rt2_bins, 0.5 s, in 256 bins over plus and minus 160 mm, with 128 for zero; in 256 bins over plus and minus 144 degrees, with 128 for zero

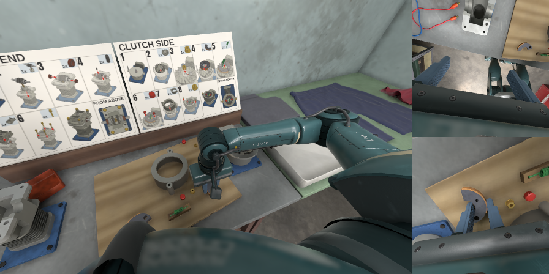R 335 -137 832, 1 0 -100, 5 100 0, 25. L 299 330 1127, 0 0 -100, 0 -100 0, 110. Base. Camera 105 -30 1310, 66 -27 -70, -37 -93 0

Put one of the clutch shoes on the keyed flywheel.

0 128 127 137 128 128 128 254 128 128 128 128 128 128 0 128 128 128
